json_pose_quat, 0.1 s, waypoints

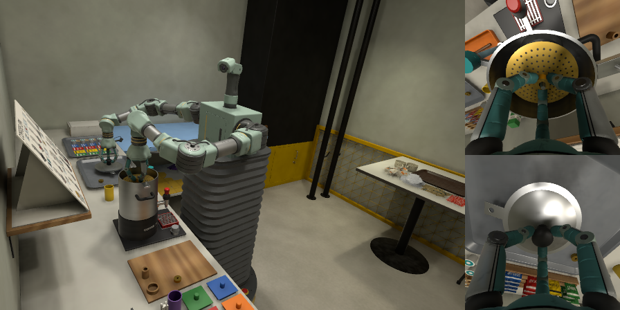R 395 -651 835, 0 0 -100, 24 97 0, 30, tips 0 -23 146, 20 12 146, -20 12 146. L 478 7 1025, 0 1 -100, -1 100 1, 17, tips 0 16 146, 14 -8 146, -15 -8 146. Base. Camera 909 1035 1573, -63 -69 -35, -77 63 12
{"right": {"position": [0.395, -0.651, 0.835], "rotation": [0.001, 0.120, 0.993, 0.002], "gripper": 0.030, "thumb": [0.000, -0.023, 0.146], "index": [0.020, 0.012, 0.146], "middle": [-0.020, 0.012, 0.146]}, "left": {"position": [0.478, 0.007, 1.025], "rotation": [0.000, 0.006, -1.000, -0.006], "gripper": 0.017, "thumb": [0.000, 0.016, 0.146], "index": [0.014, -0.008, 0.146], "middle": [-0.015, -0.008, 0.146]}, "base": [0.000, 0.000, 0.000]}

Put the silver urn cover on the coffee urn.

{"right": {"position": [0.394, -0.651, 0.847], "rotation": [0.001, 0.116, 0.993, 0.002], "gripper": 0.015, "thumb": [0.000, -0.007, 0.140], "index": [0.001, 0.000, 0.136], "middle": [-0.002, 0.001, 0.136]}, "left": {"position": [0.479, 0.007, 1.024], "rotation": [-0.001, 0.005, -1.000, 0.000], "gripper": 0.002, "thumb": [-0.001, 0.003, 0.140], "index": [-0.004, 0.000, 0.136], "middle": [0.004, 0.003, 0.134]}}
